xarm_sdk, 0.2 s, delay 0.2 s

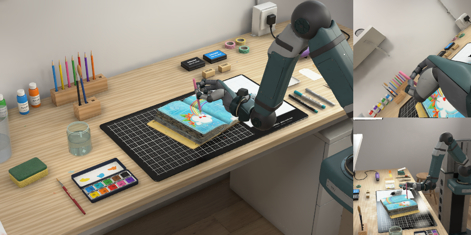R 255 -526 915, 81 -59 1, -59 -80 8, 0, tips 18 37 107, 19 53 108, 6 45 63. Camera 1158 752 1832, -46 -70 -55, -83 56 -2
arm.set_servo_cartesian([255.0, -526.4, 915.3, 81.8, -85.3, 61.9])
arm.set_gripper_position(0)
arm.move_thumb(18.2, 36.7, 106.6)
arm.move_index(19.1, 53.0, 107.7)
arm.move_middle(6.3, 44.7, 63.0)

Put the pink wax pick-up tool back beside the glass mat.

arm.set_servo_cartesian([221.0, -511.1, 905.1, 146.1, -70.9, -4.8])
arm.move_thumb(17.2, 48.7, 100.6)
arm.move_index(22.9, 37.5, 94.0)
